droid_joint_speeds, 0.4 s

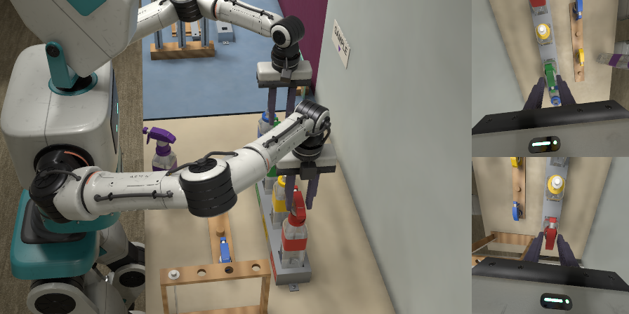R joints 111 24 -112 74 112 -84 -44, 549 -156 264, 0 0 -100, 100 -3 0, 36. L joints 109 17 -100 67 108 -93 -44, 551 102 307, 0 0 -100, -100 4 0, 32. Torso joints 346. Base. Camera 268 -1012 1241, 11 72 -68, 99 -13 2

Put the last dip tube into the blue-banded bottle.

[0.12, 0.05, 0.09, -0.02, 0.05, -0.19, -0.04, 0.65, 0.00, 0.06, 0.17, 0.29, 0.10, 0.10, 0.19, 0.75, 0.000, 0.000, 0.000, 0.000]
